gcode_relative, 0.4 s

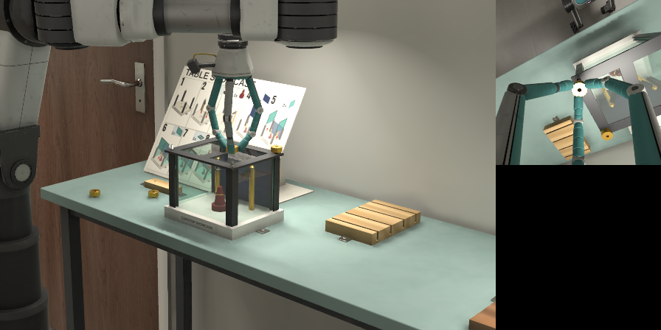R 393 -232 198, 0 -1 -100, 84 54 0, 18, tips 0 -14 198, 14 8 199, -13 7 199. Base. Camera -795 -1333 637, 72 64 -28, 67 -74 1

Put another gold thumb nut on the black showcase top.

G91 G1 X-0.1 Y-0.5 Z-16.1 A0.3 B0.1 C0.0 S2.7
M100 (thumb) 0.0 -1.1 0.5
M100 (index) -0.2 -0.5 -1.0
M100 (middle) 0.1 1.1 0.9
